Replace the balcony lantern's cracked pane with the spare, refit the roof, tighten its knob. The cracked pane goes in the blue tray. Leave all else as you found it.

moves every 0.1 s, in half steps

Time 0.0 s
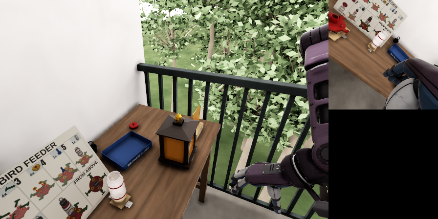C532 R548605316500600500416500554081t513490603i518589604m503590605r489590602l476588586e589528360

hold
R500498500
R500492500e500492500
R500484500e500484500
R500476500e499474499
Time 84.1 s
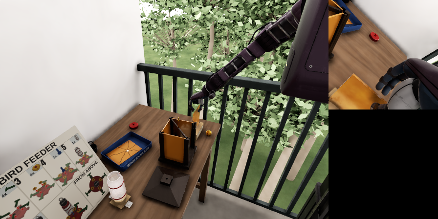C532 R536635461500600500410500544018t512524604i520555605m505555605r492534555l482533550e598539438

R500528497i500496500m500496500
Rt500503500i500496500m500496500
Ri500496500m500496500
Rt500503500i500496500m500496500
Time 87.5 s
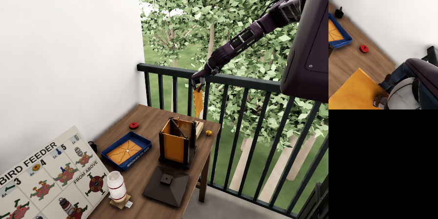C532 R536604461500600500410500544000t513532603i519541605m505540604r491535547l482535543e608518443

R489466450503494509500
R484450427505492514500t506538474r500501500
R482442413507492516500
R479446407507494513500
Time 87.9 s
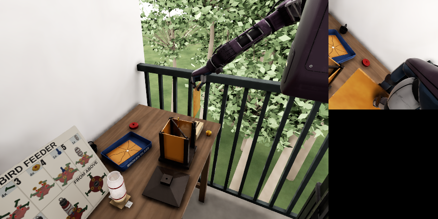C532 R532595447490599504409490539000t513532603i519541605m505541604r491535547l482535543e614517442

R476454402505494511500
R474470399503494509500
R472482394e464518506
R471490396
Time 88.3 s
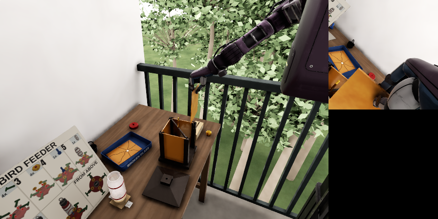C532 R527589427486599505408485537000t513532603i519541605m505541604r491536547l482535543e611520442

R472498400501500501500
R481514422
R488524449
R494518476
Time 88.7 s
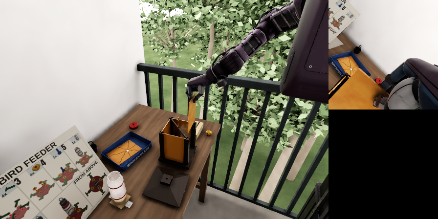C532 R523592413485599506408484537000t513532603i519541605m505541604r491536547l482535543e601528442

hold
hold
hold
hold
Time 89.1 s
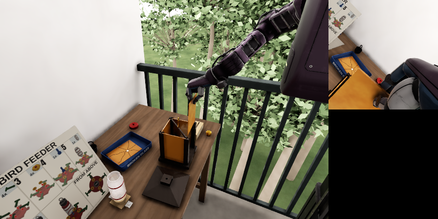C532 R523592413485599506408484537000t513532603i519541605m505541604r491536547l482535543e600529442

R501502499500498500500
R500504500499498501500
R500508500
R500510497
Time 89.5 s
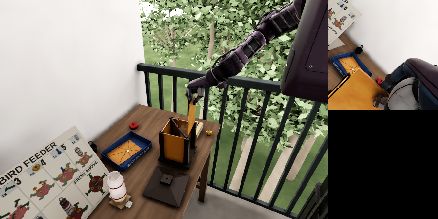C532 R523594413484599505408484536000t513532603i519541605m505541604r491536547l482535543e601529442

R500512497
R500510497
R500510497
R500512497
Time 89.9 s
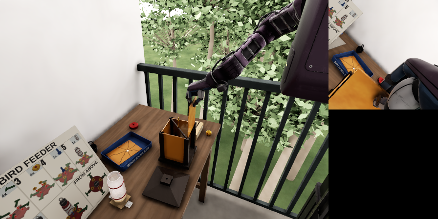C532 R523596413484599505408484536000t513532603i519541605m505541604r491536547l482535543e601530441

R500512497
R499510499
R499510499
R499510499
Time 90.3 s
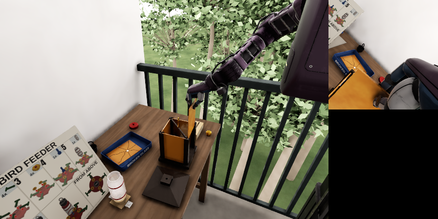C532 R523599413484599505408484536000t513532603i519541605m505541604r491536547l482535543e600531441

R500506497
hold
hold
R500522497
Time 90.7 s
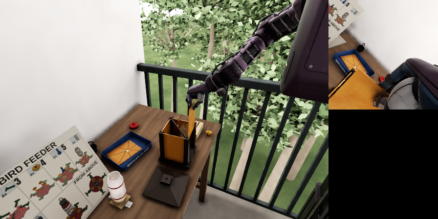C532 R523599413484599505408484536000t513532603i519541605m505541604r491536547l482535543e600532441

R500548497
R500564497m497479484e485528490
R499566499
R499566499
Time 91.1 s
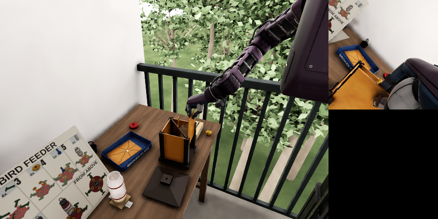C532 R523613413484599505408484536000t513532603i519541605m505540604r491536547l482535543e598537439

R500566497
R500566497
R500564497
R500558497i492477485
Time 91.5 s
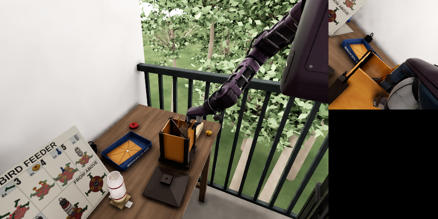C532 R523626413484599505408484536000t513532603i519541605m505540604r491536547l482535543e595545435

R500550497
R499538499e488518490
R500526497
R500512497
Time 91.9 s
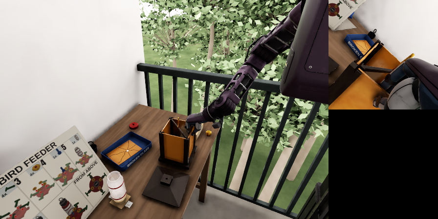C532 R523634413484599505408484536000t513532603i520540605m505540604r491536547l482535543e593550432

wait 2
Rt503522490i496488494m499489493
Rt500499500i500499500m500499500
Rt500498500i500502500m500502500
Rt500496500i500504500m501504500
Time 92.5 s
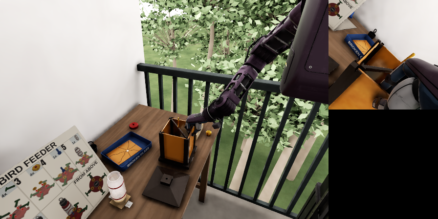C532 R523633413484599505408484536000t513529603i520542606m505542605r491536547l482535543e593550432

Rt500491500i500512499m500513499r500500501l500500501
Rt500477500i502528497m500525499r500498503l501498502
Rt500473501i500538498m500527501r500499505l500498504
Rt500481501i500526499m500523501r500499503l500499503
